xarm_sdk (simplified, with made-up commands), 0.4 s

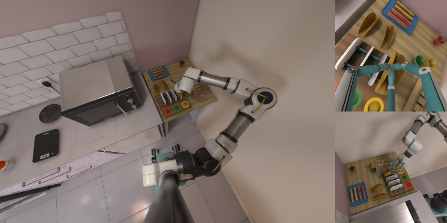R 608 -164 1039, 55 6 -83, 27 -96 11, 2, tips 0 -10 199, 6 4 199, -5 3 200. Base. Camera 89 -17 1815, 38 -6 -92, -16 -99 0
arm.set_servo_cartesian([608.2, -164.2, 1039.4, 172.8, -32.8, 19.5])
arm.set_gripper_position(9)
arm.move_thumb(0.0, -9.5, 199.4)
arm.move_index(5.5, 3.5, 199.4)
arm.move_middle(-4.8, 3.3, 199.7)
base.move(0.0, 0.0, 0.0)

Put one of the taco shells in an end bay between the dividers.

arm.set_servo_cartesian([605.9, -164.4, 1033.9, 172.8, -32.4, 19.4])
arm.set_gripper_position(0)
arm.move_thumb(0.0, -7.0, 198.6)
arm.move_index(3.2, 1.6, 197.8)
arm.move_middle(-1.8, -0.7, 197.7)
base.move(-0.1, 0.0, 0.0)
